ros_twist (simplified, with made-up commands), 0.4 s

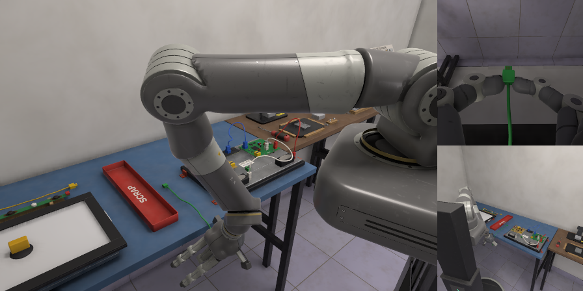R 438 -8 700, 37 -14 -92, 40 91 2, 9, tips 0 -20 157, 30 126 156, 0 13 159, -30 125 157. Base. Camera 94 578 1447, 44 -77 -46, -86 -51 3

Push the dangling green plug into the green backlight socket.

twist: {linear: {x: -0.005, y: 0.003, z: 0.018}, angular: {x: 0.02, y: 0.08, z: 0.07}}
gripper: {position: 0.000}
thumb: {thumb_x: 0.000, thumb_y: 0.000, thumb_z: 0.000}
index: {index_x: 0.000, index_y: 0.000, index_z: 0.000}
middle: {middle_x: 0.000, middle_y: 0.000, middle_z: 0.000}
ring: {ring_x: 0.000, ring_y: -0.003, ring_z: 0.001}
cmd_vel: {linear: {x: 0.000, y: 0.000}, angular: {z: 0.000}}
